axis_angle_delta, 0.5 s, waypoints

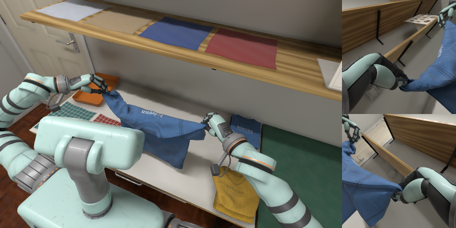R 386 -173 1213, 49 50 -71, 51 50 70, 0, tips 12 34 104, 18 38 104, 3 40 106. L 385 208 1212, 49 -50 -71, -51 50 -70, 0, tips 12 -32 105, 18 -42 105, 3 -41 105. Base. Camera 7 -189 1641, 64 22 -74, 38 -92 5

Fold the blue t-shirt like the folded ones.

right position: -0.3 0.0 -3.2; rotation: -0.20 -0.60 0.77 0.6; gripper: 0.0; thumb: 0.7 3.9 -2.5; index: -0.4 -2.4 -1.6; middle: 0.2 -1.5 -1.0
left position: -0.4 0.0 -3.2; rotation: -0.14 -0.59 -0.79 0.7; thumb: 0.6 -4.0 -2.6; index: -0.4 2.7 -1.7; middle: 0.1 1.3 -0.8
base: 0.0 0.0 0.0
